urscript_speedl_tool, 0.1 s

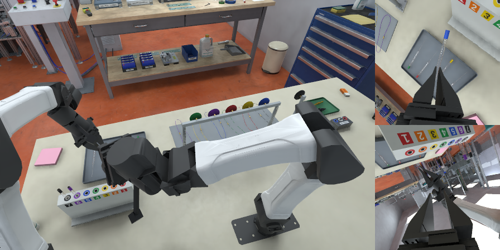R -201 443 283, -75 30 59, -65 -25 -71, 28. L -276 542 404, 39 92 4, -70 32 -64, 6. Camera 647, 0 72 70, 100 0 0

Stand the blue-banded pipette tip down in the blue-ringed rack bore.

speedl(in_tool([-0.019, -0.046, -0.026, 0.23, -0.39, 0.33]), a=5) # right
rq_move(159) # right
speedl(in_tool([0.093, -0.033, -0.043, 0.39, 0.28, -0.52]), a=5) # left
rq_move(237) # left
